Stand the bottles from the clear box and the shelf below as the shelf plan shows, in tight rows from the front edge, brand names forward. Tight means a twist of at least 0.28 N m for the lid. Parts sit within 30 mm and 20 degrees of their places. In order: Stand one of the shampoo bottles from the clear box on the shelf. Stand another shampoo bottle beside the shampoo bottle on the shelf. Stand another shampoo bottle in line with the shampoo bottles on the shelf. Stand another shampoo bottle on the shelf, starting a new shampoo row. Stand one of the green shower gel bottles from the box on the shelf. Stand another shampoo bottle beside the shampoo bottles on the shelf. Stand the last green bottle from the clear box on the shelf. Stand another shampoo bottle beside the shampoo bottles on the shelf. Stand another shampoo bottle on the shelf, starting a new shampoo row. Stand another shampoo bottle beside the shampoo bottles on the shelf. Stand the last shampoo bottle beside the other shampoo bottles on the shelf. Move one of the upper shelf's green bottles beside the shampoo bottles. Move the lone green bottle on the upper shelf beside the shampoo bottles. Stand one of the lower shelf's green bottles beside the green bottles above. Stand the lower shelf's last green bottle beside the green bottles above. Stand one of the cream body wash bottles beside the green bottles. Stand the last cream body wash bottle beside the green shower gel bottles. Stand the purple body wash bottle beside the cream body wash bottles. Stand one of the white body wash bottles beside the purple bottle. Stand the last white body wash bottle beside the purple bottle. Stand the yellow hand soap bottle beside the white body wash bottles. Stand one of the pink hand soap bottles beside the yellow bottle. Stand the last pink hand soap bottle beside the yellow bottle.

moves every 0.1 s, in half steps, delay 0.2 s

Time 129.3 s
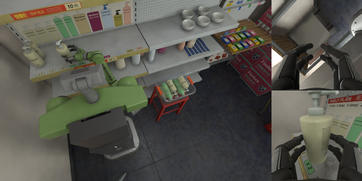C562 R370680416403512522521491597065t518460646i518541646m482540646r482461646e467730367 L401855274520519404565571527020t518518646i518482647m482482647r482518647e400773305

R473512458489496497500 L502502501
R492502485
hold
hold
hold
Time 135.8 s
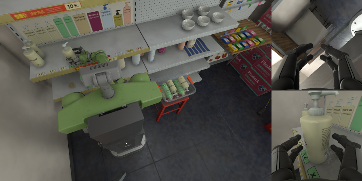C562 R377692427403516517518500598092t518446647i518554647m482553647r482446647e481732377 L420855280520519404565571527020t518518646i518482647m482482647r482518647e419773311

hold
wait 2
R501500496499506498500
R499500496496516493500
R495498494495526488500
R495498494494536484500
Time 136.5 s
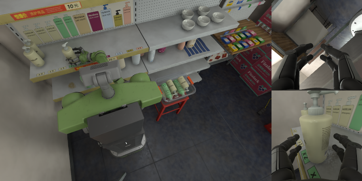C562 R377692427404519522523501597094t519445647i518555647m482555647r482445647e480732375 L420855280520519404565571527020t518518646i518482647m482482647r482518647e419773311

R495496494493542483500
R493496494491544483500
R493496494492548485500
R495496494495552488500
R495496494496554493500
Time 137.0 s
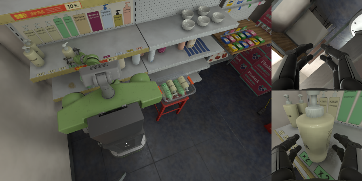C562 R375692427422534552556501583094t519445647i518555647m482555647r482445647e473725369 L420855280520519404565571527020t518518646i518482647m482482647r482518647e419773311

R495496494497556495500
R497498495499554498500
R497498495500546500500
R499498496502530501500
hold
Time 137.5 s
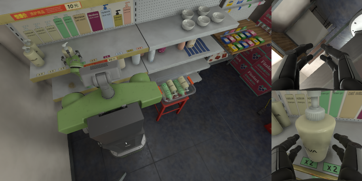C562 R374692426455538581587500549094t519445647i518555647m482555647r482445647e460717362 L420855280520519404565571527020t518518646i518482647m482482647r482518647e419773311

hold
R504498501500500500500
hold
Rt500502500
Rt500506500i500495500m500496500r500504500
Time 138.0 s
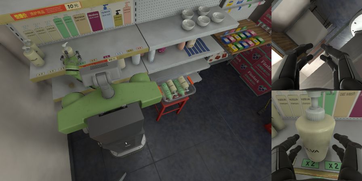C562 R374692426460538583590500543094t519445647i518555647m482555647r482445647e458716362 L420855280520519404565571527020t518518646i518482647m482482647r482518647e419773311

hold
Ri500495500m500496500r500504500
Ri500495500m500496500r500504500
Ri500495500m500496500r500504500
Rt500502500i500495500m500496500r500504500
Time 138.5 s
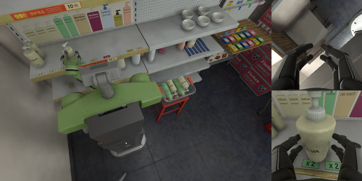C562 R374692426460538583590500544083t519450647i518549647m482550647r482449647e458716362 L420855280520519404565571527020t518518646i518482647m482482647r482518647e419773311

Rt500503500i500495500m500496500r500504500
Rt500503500i500495500m500496500r500504500
Rt500503500i500495500m500495500r500505500
Rt500503500i500495500m500495500r500505500
Rt500503500i500499500m500495500r500505500
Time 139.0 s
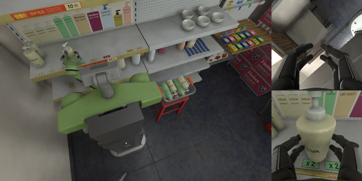C562 R374692426460538583590500544073t519454647i518542647m482544647r482455647e458716362 L420855280520519404565571527020t518518646i518482647m482482647r482518647e419773311

Rt500504500i500501500m500495500r500500499
Rt500505500m500500499r500500499
Rt500505500
Rt500505499i500491499m500490499r500509500
Rt500514498i500476496m500475496r500523497
Rt500524495i500463491m500463491r500535492
Rt500525495i500463490m500462490r500536491
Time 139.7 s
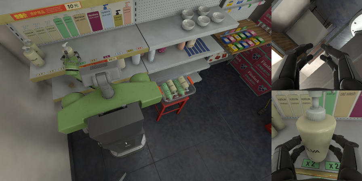C562 R374692426460538583590500544066t519459647i518541646m482541646r482459646e458716362 L420855280520519404565571527020t518518646i518482647m482482647r482518647e419773311

Rt500525494i500465490
Rm500464490r500536491
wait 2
R502490499
R503478497
R505452497
R505428497501500502500
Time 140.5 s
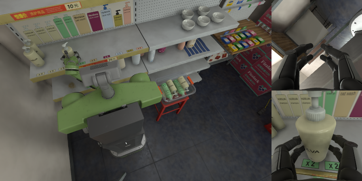C562 R374691426460538583590500544064t519460646i518540646m482540646r482459646e458715362 L420855280520519404565571527020t518518646i518482647m482482647r482518647e419773311

R503404497
R503396497
R505402497
R507422496
R507454498
